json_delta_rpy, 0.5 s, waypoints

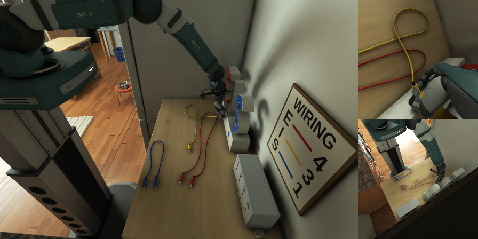R 679 206 35, 38 -50 -78, -2 84 -54, 0, tips 21 36 107, 19 56 108, 7 45 62. Base. Camera 503 -454 541, -5 78 -62, 100 5 -3

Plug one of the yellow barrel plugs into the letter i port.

{"arm": {"position": {"x": -2.0, "y": -0.7, "z": 1.8}, "rotation": {"roll": 0.4, "pitch": -0.2, "yaw": -0.6}, "grip": 0.01, "thumb": {"thumb_x": -0.6, "thumb_y": -2.1, "thumb_z": 0.2}, "index": {"index_x": -0.3, "index_y": 2.0, "index_z": 0.4}, "middle": {"middle_x": 0.0, "middle_y": 0.5, "middle_z": -0.6}}, "base": {"forward": 0.1, "left": 0.0, "turn_left": 0.0}}
